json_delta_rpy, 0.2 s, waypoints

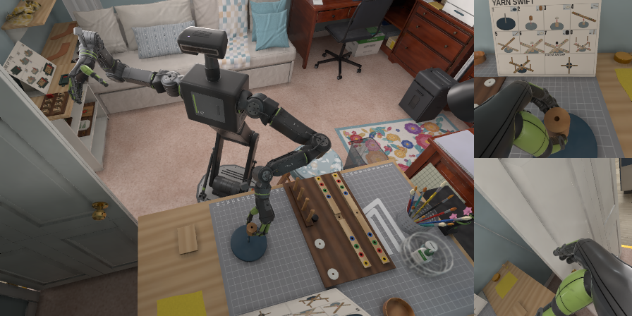R 371 -336 1386, 40 77 -49, 84 -52 -13, 96, tips 15 -12 123, 21 106 124, 4 106 125, -13 107 122, -28 104 102. L 498 378 1007, 47 -29 -83, -55 -84 -2, 33, tips 15 -21 124, 24 -69 125, 6 -70 126, -11 -42 56, -22 -41 51. Base. Camera 854 493 1970, -54 -26 -80, -39 92 -3

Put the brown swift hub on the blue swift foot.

{"right": {"position": {"x": 1.0, "y": -0.4, "z": -0.3}, "rotation": {"roll": 0.0, "pitch": -0.1, "yaw": 0.0}}, "left": {"position": {"x": 13.0, "y": -6.4, "z": -5.1}, "rotation": {"roll": 0.7, "pitch": 0.0, "yaw": 0.1}, "grip": 0.20, "thumb": {"thumb_x": 1.1, "thumb_y": -15.9, "thumb_z": -3.7}, "index": {"index_x": -1.1, "index_y": 8.3, "index_z": -1.8}, "middle": {"middle_x": -0.1, "middle_y": 7.8, "middle_z": -2.2}, "ring": {"ring_x": 0.2, "ring_y": 0.1, "ring_z": 0.0}, "little": {"little_x": 0.4, "little_y": 0.0, "little_z": -0.1}}}
